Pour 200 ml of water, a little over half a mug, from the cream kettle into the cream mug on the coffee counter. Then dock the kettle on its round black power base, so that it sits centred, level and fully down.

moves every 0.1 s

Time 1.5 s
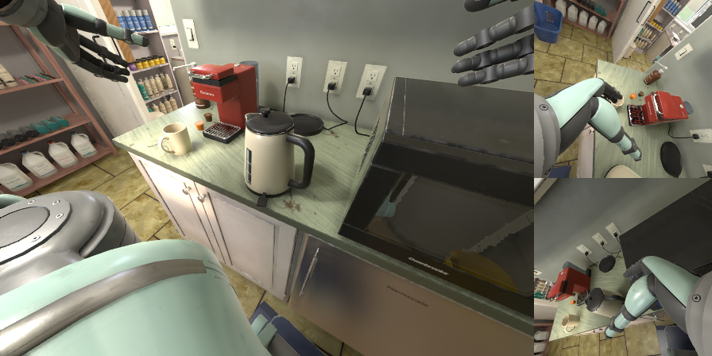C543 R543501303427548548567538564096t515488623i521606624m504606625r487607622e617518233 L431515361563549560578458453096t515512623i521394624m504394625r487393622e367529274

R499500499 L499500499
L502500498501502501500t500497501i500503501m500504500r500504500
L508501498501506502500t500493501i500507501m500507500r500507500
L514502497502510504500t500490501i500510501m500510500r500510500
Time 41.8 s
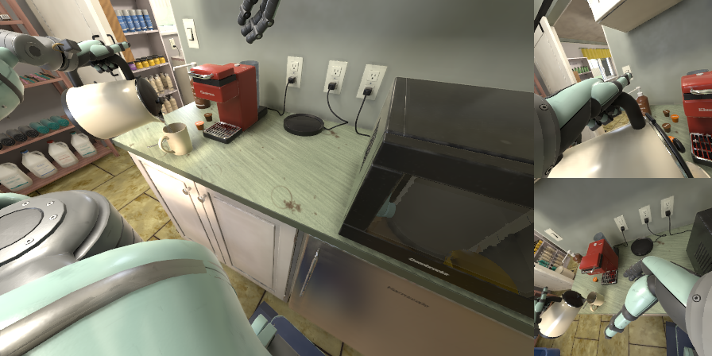C543 R480496343424559526555538574096t515488623i521606624m504606625r487607622e562484259 L393535407528580554516551416000t566405579i522463565m505464560r488465553e367535281

hold
hold
hold
L499495497499500503500
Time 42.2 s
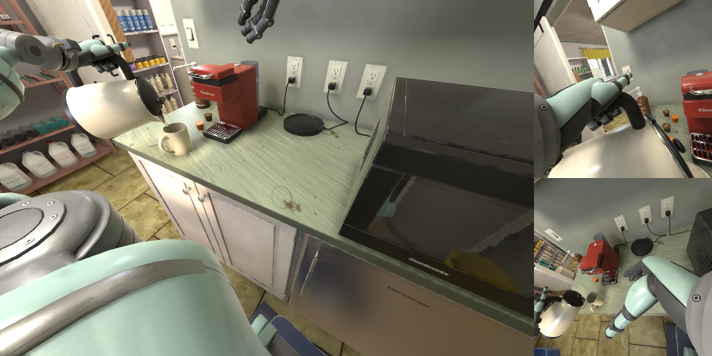C543 R480496343424559526555538574096t515488623i521606624m504606625r487607622e562484259 L393535407528580554516551416000t566405579i522463565m505464560r488465553e367535281

L500495497
hold
hold
L500495497498500503500
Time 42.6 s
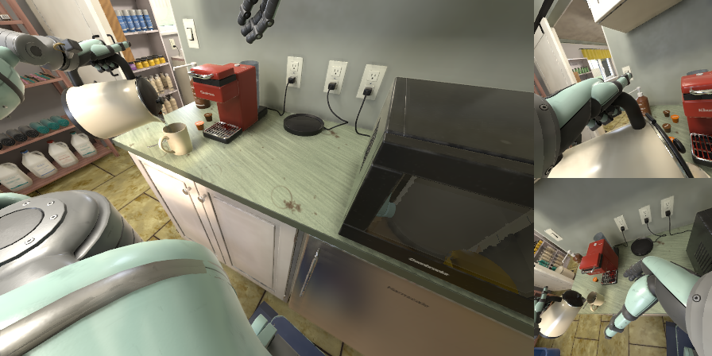C543 R480496343424559526555538574096t515488623i521606624m504606625r487607622e562484259 L393535407527579554516552416000t566405579i522463565m505464560r488465553e367535281

hold
hold
hold
hold
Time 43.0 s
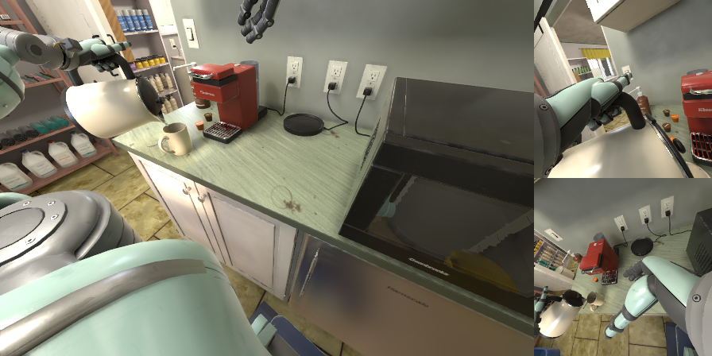C543 R480496343424559526555538574096t515488623i521606624m504606625r487607622e562484259 L393535407527580554516551416000t566405579i522463565m505464560r488465553e367534281

hold
hold
L500496497499500503500
hold
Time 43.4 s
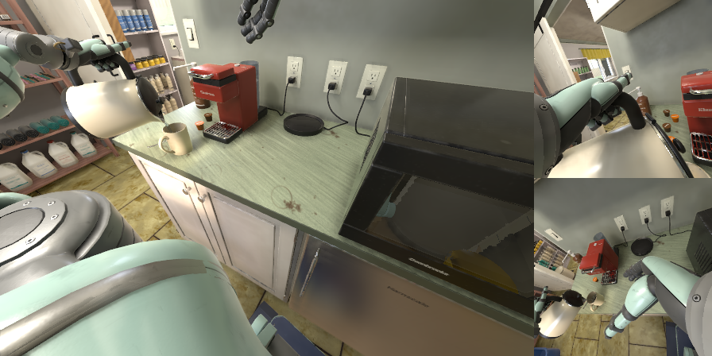C543 R480496343424559526555538574096t515488623i521606624m504606625r487607622e562484259 L393535407527580554516552416000t566405579i522463565m505464560r488465553e368534281

hold
L500495497
hold
hold
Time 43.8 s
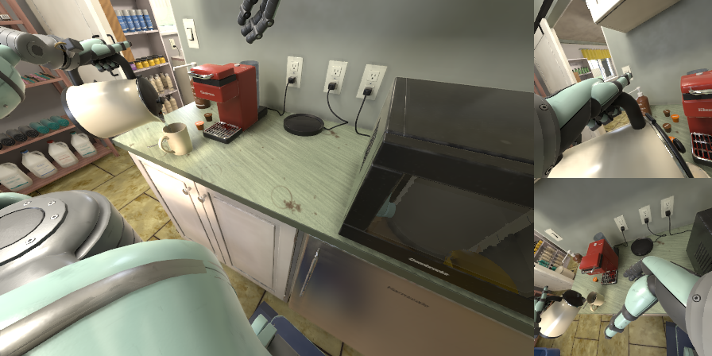C543 R480496343424559526555538574096t515488623i521606624m504606625r487607622e562484259 L394535407527580554516552416000t566405579i522463565m505464560r488465553e368534281

hold
hold
L499496497498500503500
hold
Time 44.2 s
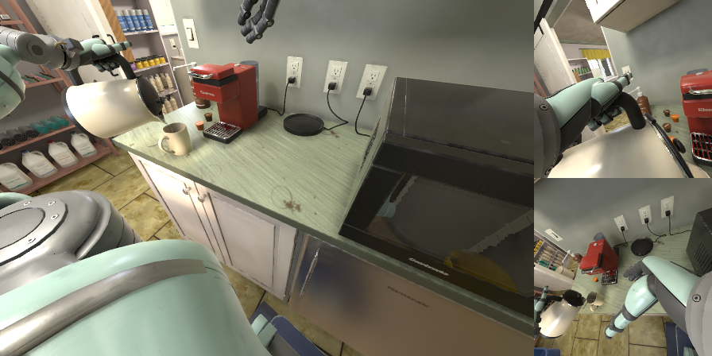C543 R480496343424559526555538574096t515488623i521606624m504606625r487607622e562484259 L394535407526580554516552416000t566405579i522463565m505464560r488465553e368534281

L500495497
L499496497499500502500
L492500496500500497500
L484504494501500491500
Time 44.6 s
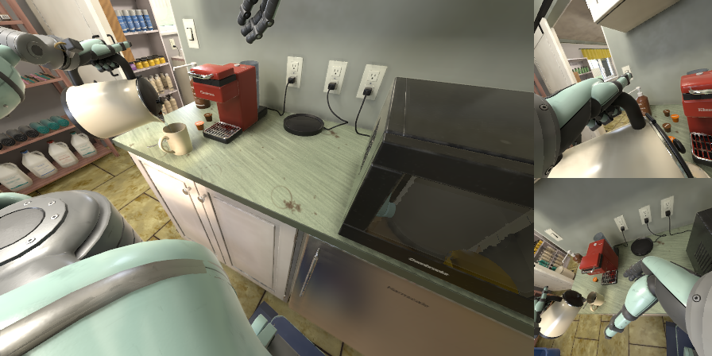C543 R480496343424559526555538574096t515488623i521606624m504606625r487607622e562484259 L393535407528579554517551416000t566405579i522463565m505464560r488465553e367535280

L479508493502500487500
L478509493503500486500
L481508493502500487500m500496494
L484506494501500489500
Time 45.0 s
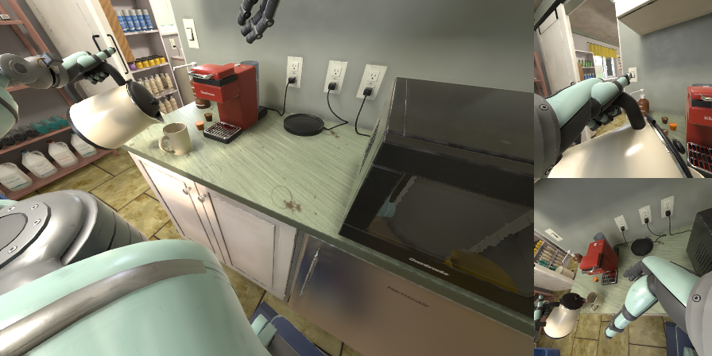C543 R480496343424559526555538574096t515488623i521606624m504606625r487607622e562484259 L386539406543570558527551418000t566405579i522463565m505464560r488465553e367543277

L487503495501500490500
L490501496501500492500r500497496
L494499496
L497497497499500500500
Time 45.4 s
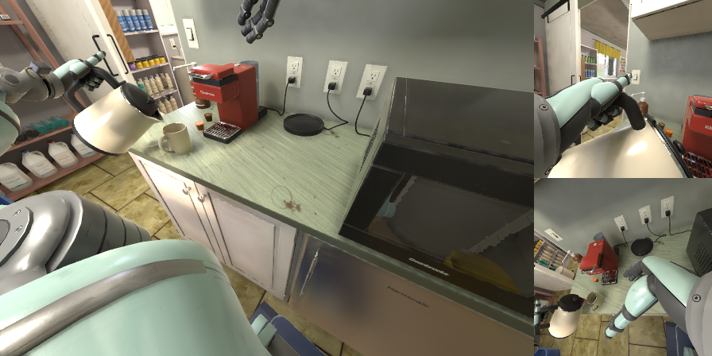C543 R480496343424559526555538574096t515488623i521606624m504606625r487607622e562484259 L382542405553560560535549420000t566405579i522463564m505464560r489465552e368549276

Li500498495
hold
Lr499497496
hold
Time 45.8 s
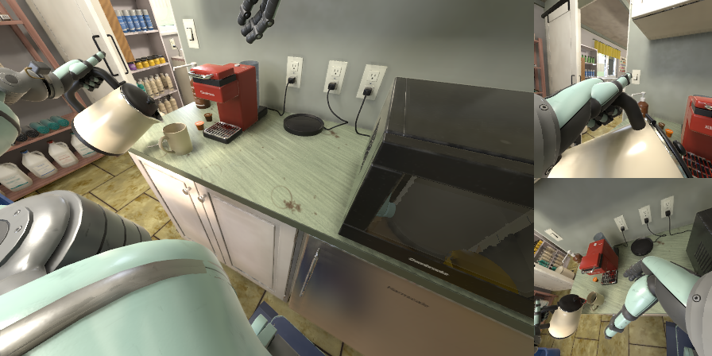C543 R480496343424559526555538574096t515488623i521606624m504606625r487607622e562484259 L382542405553560559535548420000t566405579i522463564m505464560r489465552e367549276

hold
hold
hold
hold
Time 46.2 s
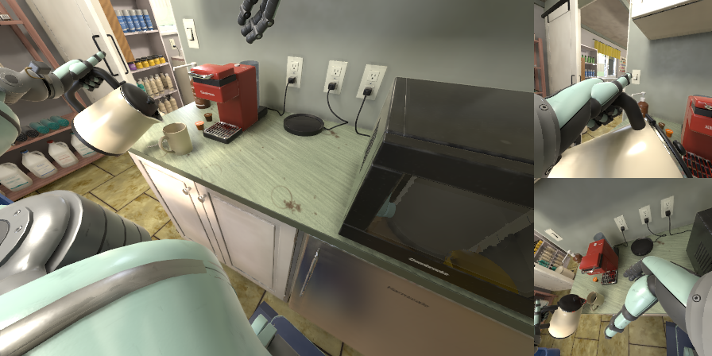C543 R480496343424559526555538574096t515488623i521606624m504606625r487607622e562484259 L382542405553560559535549420000t566405579i522463564m505464560r488465552e368549276

L498496497499500501500
hold
hold
hold
